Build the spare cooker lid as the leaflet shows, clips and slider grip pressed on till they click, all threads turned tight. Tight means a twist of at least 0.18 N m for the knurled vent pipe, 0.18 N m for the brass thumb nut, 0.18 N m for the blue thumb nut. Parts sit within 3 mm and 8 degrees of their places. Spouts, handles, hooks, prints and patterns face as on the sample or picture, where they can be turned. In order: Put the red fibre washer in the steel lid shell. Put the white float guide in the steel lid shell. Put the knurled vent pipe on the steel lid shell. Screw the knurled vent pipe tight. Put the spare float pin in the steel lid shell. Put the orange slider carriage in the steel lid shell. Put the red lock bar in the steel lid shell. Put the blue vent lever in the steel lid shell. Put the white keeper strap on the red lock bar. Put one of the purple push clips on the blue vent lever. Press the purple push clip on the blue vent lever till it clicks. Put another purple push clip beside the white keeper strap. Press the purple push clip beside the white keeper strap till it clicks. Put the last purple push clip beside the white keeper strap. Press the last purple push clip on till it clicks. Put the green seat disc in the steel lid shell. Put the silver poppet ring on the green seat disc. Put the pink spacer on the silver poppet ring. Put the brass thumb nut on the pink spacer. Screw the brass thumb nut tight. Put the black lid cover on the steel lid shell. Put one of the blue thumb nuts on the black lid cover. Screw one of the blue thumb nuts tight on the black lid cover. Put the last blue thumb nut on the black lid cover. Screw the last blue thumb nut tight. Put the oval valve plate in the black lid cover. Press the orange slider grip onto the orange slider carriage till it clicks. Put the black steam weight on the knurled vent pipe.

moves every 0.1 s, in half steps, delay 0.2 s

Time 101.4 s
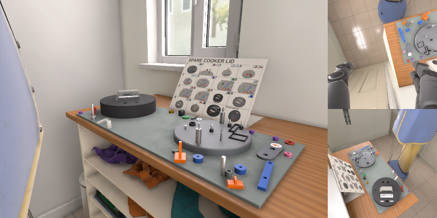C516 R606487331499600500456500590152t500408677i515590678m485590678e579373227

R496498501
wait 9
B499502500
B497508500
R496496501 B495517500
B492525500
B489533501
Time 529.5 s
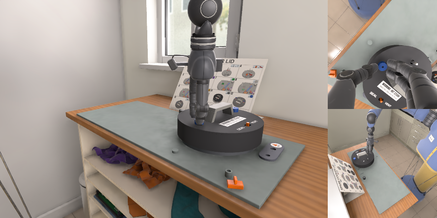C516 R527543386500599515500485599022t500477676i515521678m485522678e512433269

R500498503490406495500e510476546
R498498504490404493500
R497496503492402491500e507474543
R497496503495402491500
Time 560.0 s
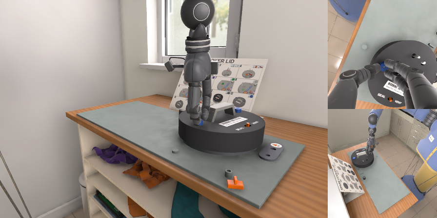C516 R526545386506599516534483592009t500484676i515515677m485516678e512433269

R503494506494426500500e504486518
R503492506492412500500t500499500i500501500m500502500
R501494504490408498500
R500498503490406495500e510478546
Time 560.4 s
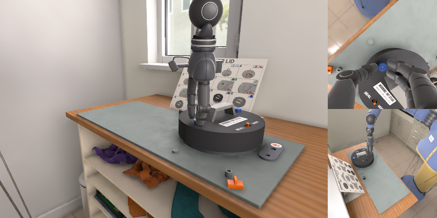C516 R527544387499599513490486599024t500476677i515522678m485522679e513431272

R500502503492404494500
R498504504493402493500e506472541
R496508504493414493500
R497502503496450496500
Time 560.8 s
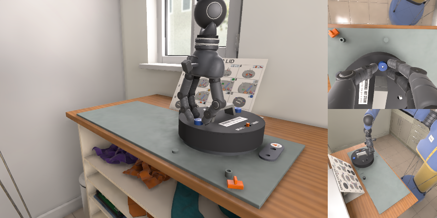C516 R527545387495600505428493569023t500476677i515522678m485522678e515426281

hold
hold
Rt500502500i500498500m500497500
Rt500505500i500495500m500494500
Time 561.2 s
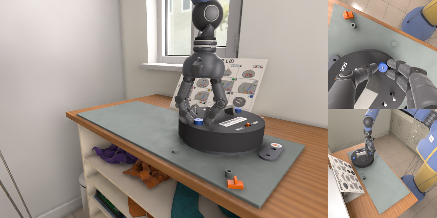C516 R527546387496600501410496543023t500477677i515522678m485522678e516423286

Ri500495500
Rt500500499i500495500m500494500
Rt500499500i500494500m500499500
Rt500509497i500495498m500493497
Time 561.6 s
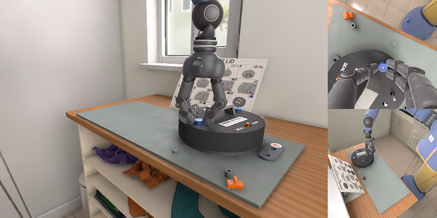C516 R527546387497600501410496543018t500478677i515518679m485518679e516422286

Rt500520493i500488495m500486494
Rt500527488i500483492m500481492
Rt500522491i500486494m500484494
Ri500486494m500483493
Rt500521491i500485494
R496498501t500523490i500484493m500482492
R496500501t500525488i500482492m500480491
R496500501500504500500t500527487i500481492m500478491
R496502501500510500500t500528486i500480491m500477490
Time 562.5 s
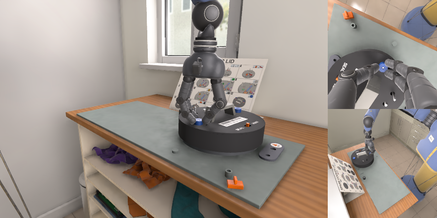C516 R527546387497600501410496543013t500481676i515515678m485517678e516423286

R497502500500518500500
R497502500500528500500
R497502500500532500500
R497502500500532500500
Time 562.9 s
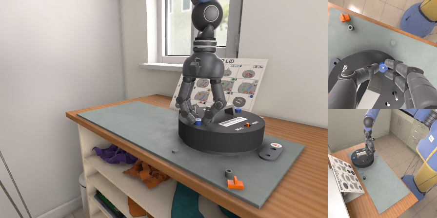C516 R527546387497600502414496552012t500481676i515515677m485517678e516423285

R499502501499524499500e502506496
R499502501499512499500t500526487i500483492
hold
R499502501500502500500
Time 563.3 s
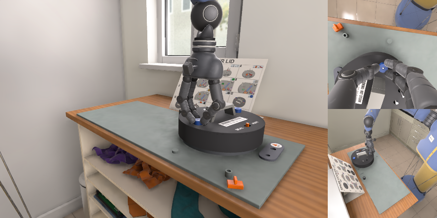C516 R527546387497600502426497567011t500482675i515514677m485517678e516425284

hold
R499502501500508500500
R499502501500516500500
R499502501500520500500
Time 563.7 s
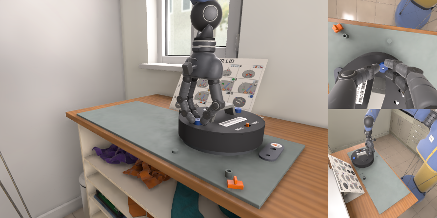C516 R527546387497600502426497568011t500482675i515513677m485517678e516425284

R497502503500520500500
R497502503500514500500t500525488m500476489
R499502501500508500500
hold
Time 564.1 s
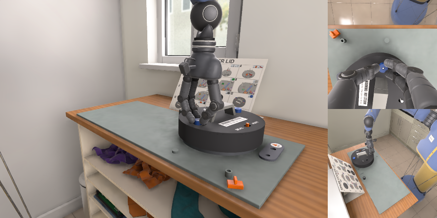C516 R527546387497600502435496576010t500483675i515513676m485517678e516426284

hold
R497498500500500500500
hold
hold
hold
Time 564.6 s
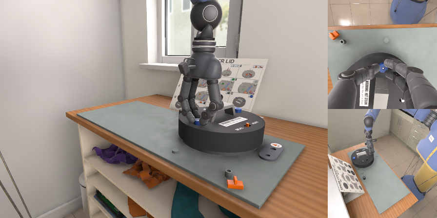C516 R527546387497600503436496577010t500483675i515513676m485517678e516426283

R497496500500500500500
hold
hold
Ri500484493m500475488
Rt500521491i500486495m500478491
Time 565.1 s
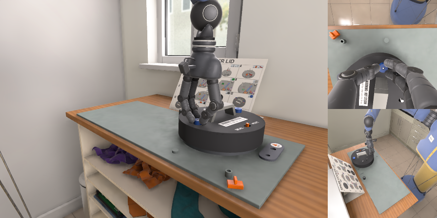C516 R527546387497600503436496577010t500483675i515513676m485517678e516426283

R499500501500496500500t500509497i500494498m500491497
R499502501499490499500t500499500i500501500m500501500
R499500501499492499500t500498500i500502500m500502500
Rt500497499i500502499m500502499
R503488500500498500500t500497500i500503500m500503500
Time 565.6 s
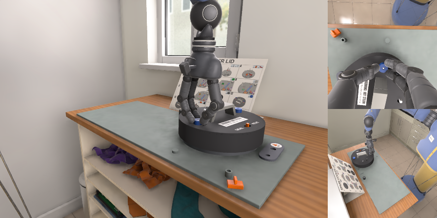C516 R527546387498600502432497574013t500481675i515515677m485519679e516425284

R507474496501494501500t500491501i500510500m500508500
R524468485501472501500t500493501i500511500m500508500
R545472474503446503500i500509501m500505500e489484480
R560480468504430504500t500498501i500504501e488472487
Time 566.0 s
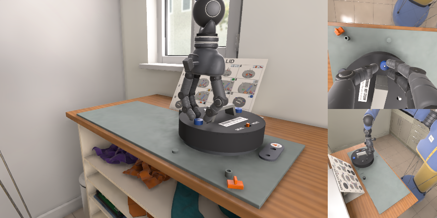C516 R529543386497600502429496570024t500476676i515521677m485524678e515425283

R565490466503426506500e492474497
R566494465501426504500m500499500e497482508
R565498464500426503500
R563496465500426503500
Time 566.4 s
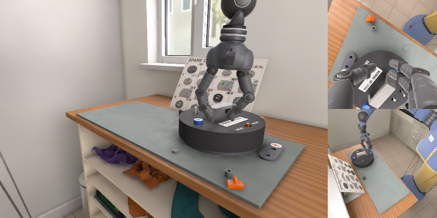C516 R542540379492600502404491526033t500472677i515527678m485527678e513419280

R562502466498426504500
R560514468497424506500e510488551
R559528469496426504500e513492557
R543540479496442501500e513504548
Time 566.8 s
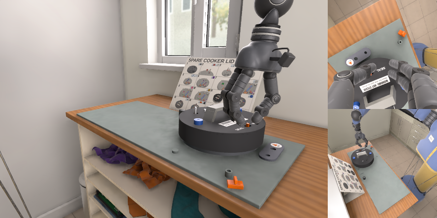C516 R556541371488599497405487471032t500472677i515527678m485527678e513416284

R524550485497462500500
R509550492499480499500e515540513
R501538499
R497522500
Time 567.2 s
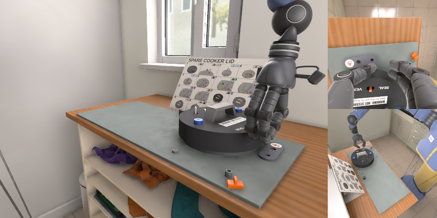C516 R565551366487599490423484438032t500472677i515527678m485527678e516416294

hold
hold
hold
R496514501
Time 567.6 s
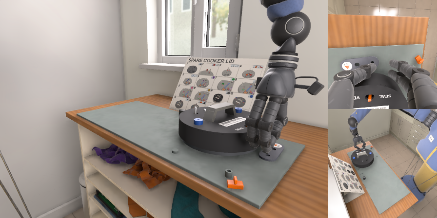C516 R565555366488599490424485437032t500472677i515527678m485527678e517421294

R496532501
R497534500
R497522500e509534497
R494508497500498500500e506534489
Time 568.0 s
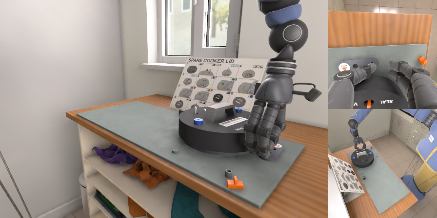C516 R565560366488599490424484437032t500472677i515527678m485527678e518423295

R492506491e505530487
R489506486500496500500t500497501
R486504480499494501500
R481504471499492501500t500496501
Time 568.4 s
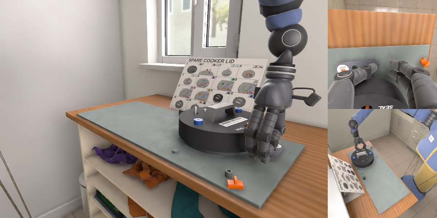C516 R565561365489599491424485436030t500474676i515527678m485527678e518428292

R478504465499490501500
R477506458499488501500t500497501
R477506456497488503500
R473506454497488503500
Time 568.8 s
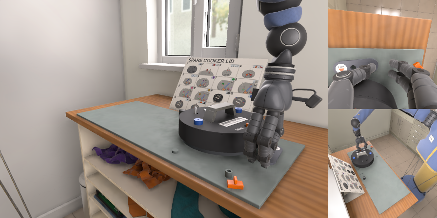C516 R561561359490599490429486431033t500471676i515527678m485527678e517427286

R473506454497486503500t500499501
R474506453497486503500t500500502
R474506455497488503500
R476506457497490503500t500501501e491500476
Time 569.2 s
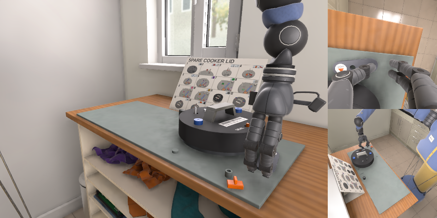C516 R557561350492599489436486424035t500470676i515527678m485527678e514427277

R477508461497490503500
R480508467496490504500t500501500
R482506473496492504500
R486506480t500501501
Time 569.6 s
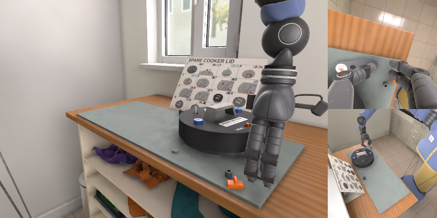C516 R553561342493599489442487419034t500471677i515527678m485527678e511426269

R490506487497498503500
R492498491
R494490494
R496480498
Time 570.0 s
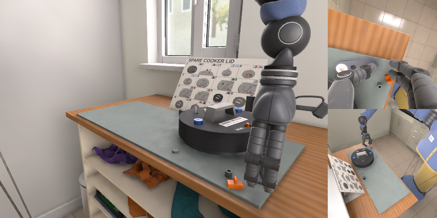C516 R552561339493599489445486418033t500472677i515527678m485527678e509426266

R496472501t500500499
R494478503
hold
hold
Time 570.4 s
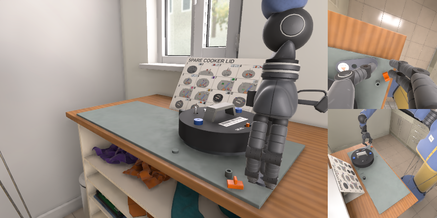C516 R551557338492599488445485418032t500472677i515527678m485527678e508424265

hold
hold
R504494510503528497500
R509492521504558496500e502516493
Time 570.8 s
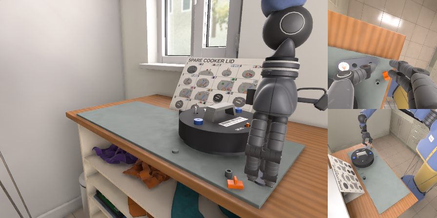C516 R551557339491599487445485418033t500472677i515527678m485527678e508424265

R512492527506578494500e500520489
R512492533506590492500e499524484
R512492533505594490500e499526484
R512492533503592489500e502524490
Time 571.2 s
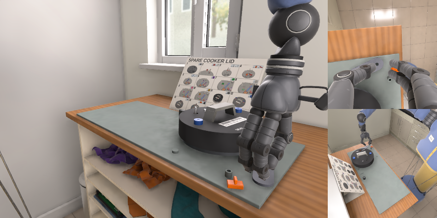C516 R554556343491599494414489450033t500472677i515527678m485527678e508426264

R512494533502592490500e504520499
R512496533500588492500
R511500529499570493500
R506502521499546493500
